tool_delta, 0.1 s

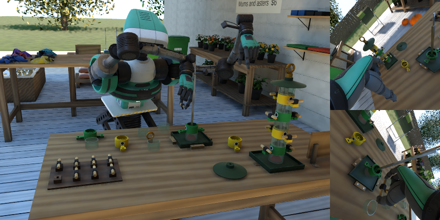R 101 397 1320, -29 95 -9, 26 -1 -97, 39, tips 15 9 124, 15 82 125, 6 44 64, -10 42 57, -22 41 52. L 368 206 1343, 0 100 0, -7 0 100, 72, tips 15 12 123, 15 -106 124, 6 -43 74, -10 -40 66, -21 -39 60. Base. Camera 546, 1 31 95, 100 -3 0

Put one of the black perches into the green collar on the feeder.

R561512496500501499485t500507500i501493500m500500500r500500500l500500500 L500499499500500500499t500500500i500500500m500500500r500500500l500500500
